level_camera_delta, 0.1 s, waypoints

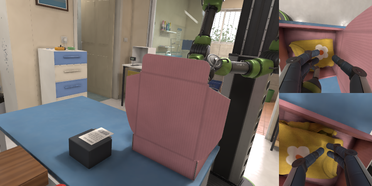R 152 377 736, -8 99 6, 19 -4 98, 5, tips 0 -12 146, 12 10 147, -12 10 147. L 215 270 626, -15 97 -20, -60 -25 -76, 32, tips 0 25 145, 12 -23 146, -12 -24 146. Base. Camera 1188, 2 28 96, 100 -8 0

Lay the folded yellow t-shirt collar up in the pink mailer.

R497499494498500500501t500500500i500500500m500500501 L500500500500500500499t500500500i500500500m500500500 B500500500
